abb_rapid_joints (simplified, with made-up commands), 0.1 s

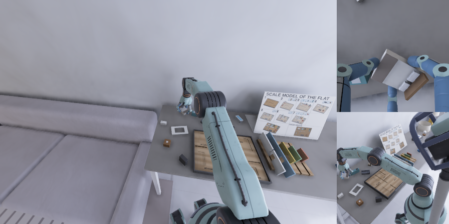R joints 16 57 46 2 67 -31, 640 -187 58, 1 -1 -100, 97 25 1, 58, tips 0 -34 146, 33 18 146, -34 18 146. Torso joints 260. Base. Camera 51 181 692, 67 -26 -69, -36 -93 0
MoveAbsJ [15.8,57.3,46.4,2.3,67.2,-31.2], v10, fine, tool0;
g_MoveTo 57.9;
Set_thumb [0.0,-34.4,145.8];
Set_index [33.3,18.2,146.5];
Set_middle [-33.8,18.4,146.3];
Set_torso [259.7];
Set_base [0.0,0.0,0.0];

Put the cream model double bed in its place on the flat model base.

MoveAbsJ [17.1,47.2,64.4,2.6,59.4,-24.8], v800, fine, tool0;
g_MoveTo 43.2;
Set_thumb [0.0,-28.0,143.8];
Set_index [20.2,12.4,143.1];
Set_middle [-20.4,12.8,143.3];
